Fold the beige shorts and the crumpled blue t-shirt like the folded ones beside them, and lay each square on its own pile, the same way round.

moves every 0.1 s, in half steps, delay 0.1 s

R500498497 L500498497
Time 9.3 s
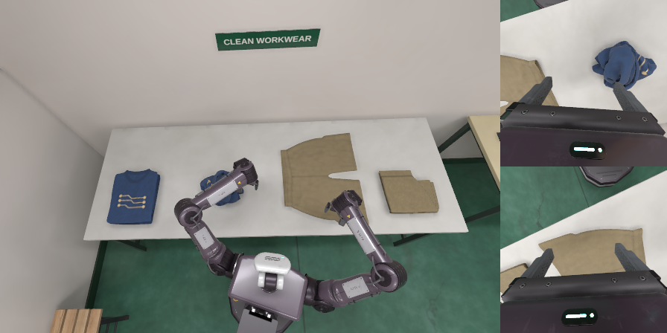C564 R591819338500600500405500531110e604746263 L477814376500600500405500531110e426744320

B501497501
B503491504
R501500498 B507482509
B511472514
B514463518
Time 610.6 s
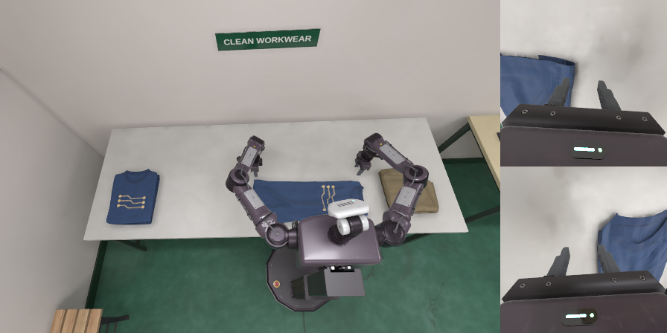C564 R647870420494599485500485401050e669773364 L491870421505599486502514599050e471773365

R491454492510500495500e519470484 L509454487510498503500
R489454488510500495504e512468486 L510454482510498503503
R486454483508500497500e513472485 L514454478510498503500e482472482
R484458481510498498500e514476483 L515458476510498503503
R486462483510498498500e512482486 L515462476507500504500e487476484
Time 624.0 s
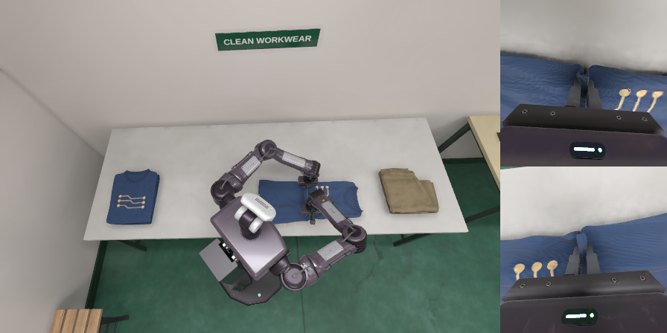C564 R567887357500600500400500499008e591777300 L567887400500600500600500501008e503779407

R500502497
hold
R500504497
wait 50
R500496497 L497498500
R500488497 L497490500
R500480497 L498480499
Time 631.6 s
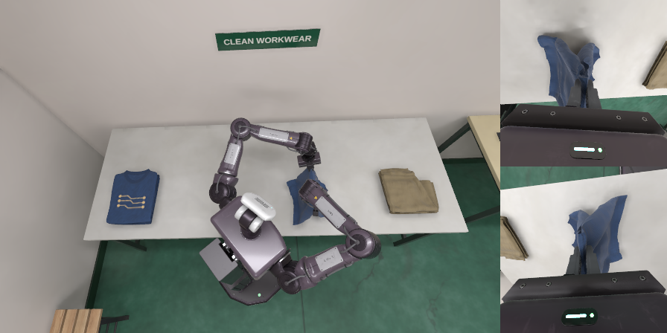C564 R568821357525596511403525499008e581728286 L566821400526596491597475507008e476750419

R504438498505498485500e458452485 L497438497498494487500
R503448497503498487500e468466488 L497446497499494486500
R501456498503494487500 L501456498499492486500
R506464502505488488500 L503464500500486487500
R513468503505484488500 L504468501502480489500
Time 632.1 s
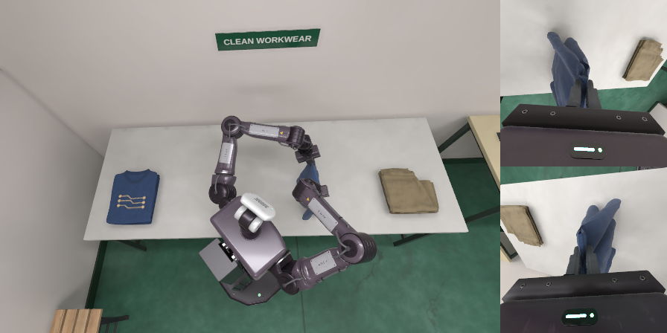C564 R569806357536592516407537496008e571717282 L565806401539592492592463515008e467748420

R517472504503480490500 L506472500503478490500
R520472507503478490500 L504472501505476491500
R529474509505480491500 L506472502505476491500
R534476513505480491500 L509474502503478490500e502486494
R538476514503480490500 L509478502503478490500e504484493
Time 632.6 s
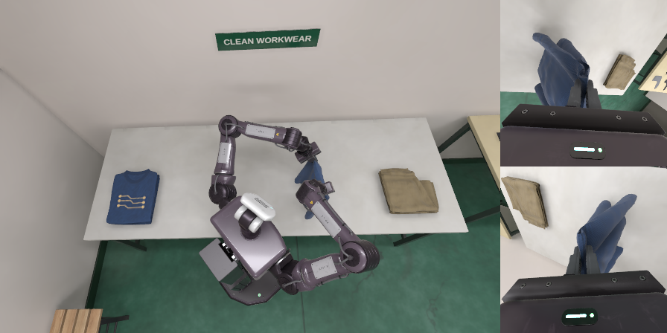C564 R575798360540587527413546480008e571715275 L567798402548588505582454532008e464746420

R542478515503480490500 L507478504503476490500e506480490
R545480518505480491500 L507480504503476490500e506474487
R547482519505480491500e523518483 L510482503505478491500e510478488
R548486518505482491500e523520485 L510486501504480493500
R545490518505484491500 L509490502504480493500
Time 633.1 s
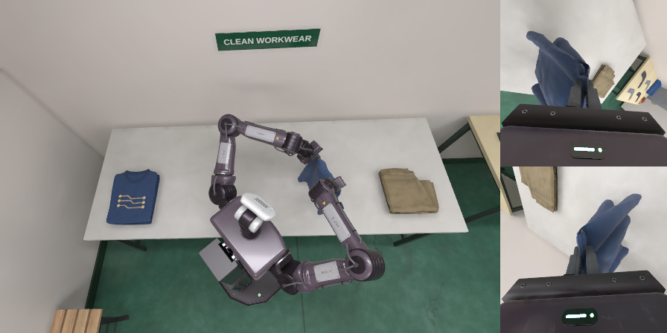C564 R588793365541583538423554466008e575718269 L570793404553583519569445547008e464740417

R539492515504486493500 L509492502504484493500
R534492513502486494500 L509492502502486494500
R529494512502488494500 L506494502501488496500
R525496508502492494500 L504496501501490496500
R518496507503494497500 L503498500501492496500
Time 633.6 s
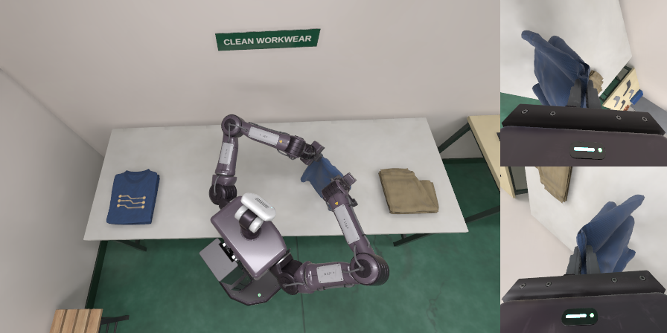C564 R599792370541579545431559458008e579721266 L573792405554580528559441555008e468738415

R513496506501494498500 L501498498501494496500
R507498501 L498498499501496498500
L498498499
R497498497501500498500
hold
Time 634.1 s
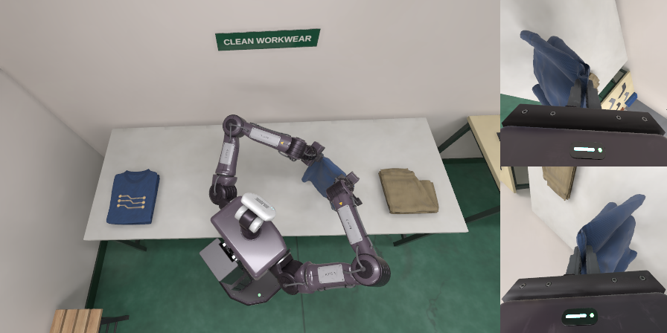C564 R601791371540578547433560456008e580722265 L573792405554579531556440557008e470738415

hold
R498498499
hold
hold
hold
hold
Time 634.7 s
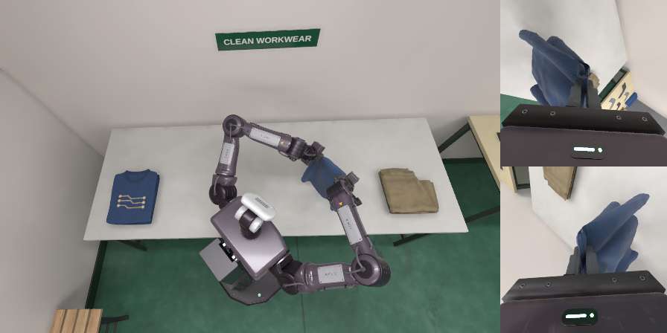C564 R601791371541578547434561456008e580722265 L573792405554579531556440557008e470738415

hold
hold
hold
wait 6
B500500501
B497503504
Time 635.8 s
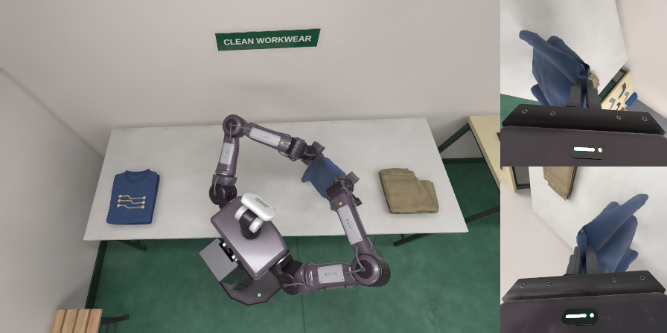C564 R601791371541578547434561456008e580722265 L573792405554579531556440557008e470738415

B493508509
B488514515
B484520522
B480524528
B476528532
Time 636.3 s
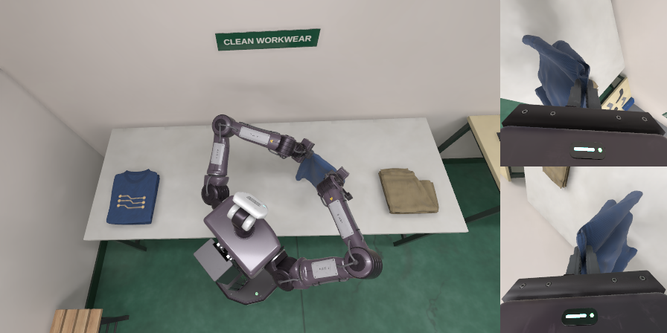C564 R588791379538578550436561453008e574722271 L558792412552579534552440560008e457738416

B472532537
B469536541
B465539546
B462543550
B460545553
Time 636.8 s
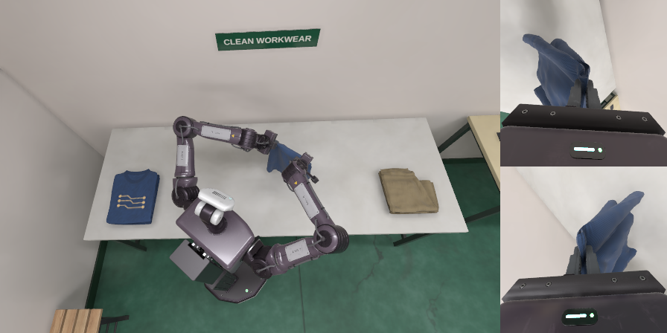C564 R548792400529578555444561443008e552722289 L513792427546579542542440568008e414738415

B458548555
B456549558
B454551560
B453552561
B452552561
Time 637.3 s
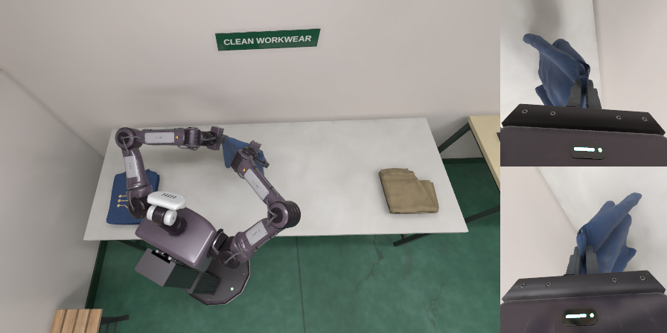C564 R486792417516578560459561432008e516722310 L446792435535579551526440575008e354738402

B453551562
B454551561
B454551560
B455549558
B458547556
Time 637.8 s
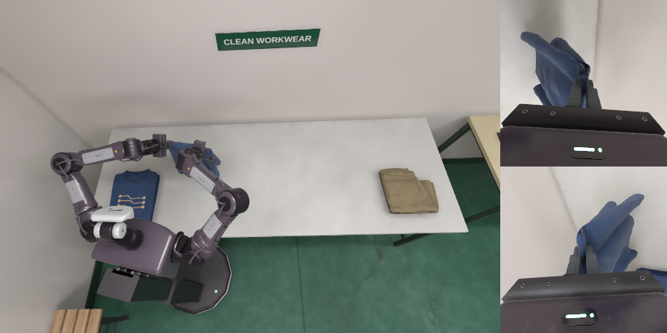C564 R418792419502578562476561424008e472722322 L375792428523579558507440579008e293738373

B460545552
B462543549
B466539545
B469535542
B473532537
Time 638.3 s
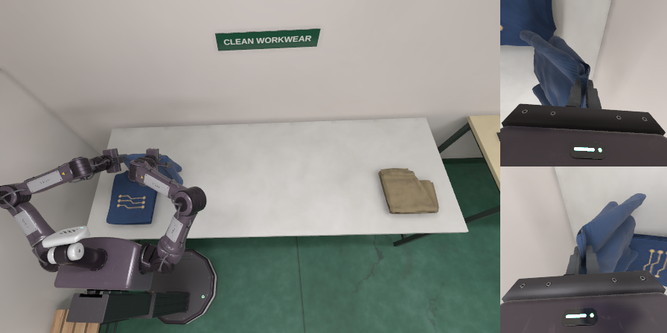C564 R363791408490578562491561421008e434722324 L319792409511578561492439579008e249738339

B477528532
B481523526
B484518521
B489513515
B493508509
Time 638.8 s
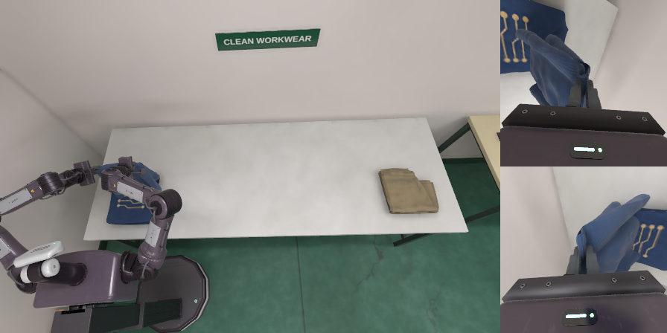C564 R335791398483578560499561421008e412722322 L291792394505578562484440578008e227738315

hold
hold
hold
hold
hold
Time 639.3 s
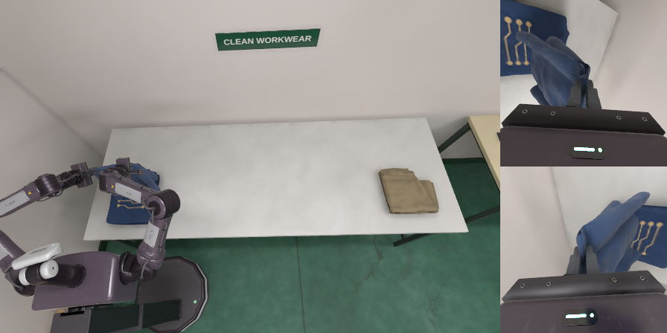C564 R333792398483578560500561421008e410723322 L289792393504579562483440578008e224738311

hold
L498498496
R501500498
hold
hold
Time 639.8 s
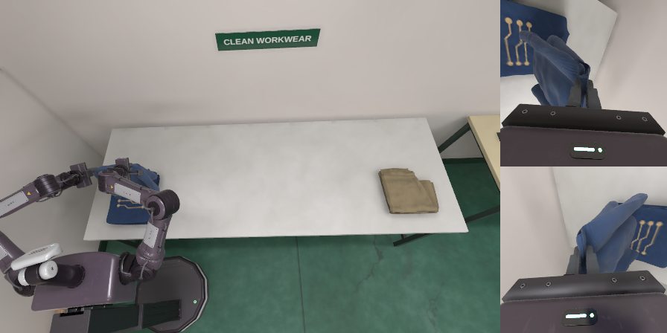C564 R333792397483578560500561421008e410722322 L289792393504578562483440578008e224738311

hold
hold
hold
hold
hold
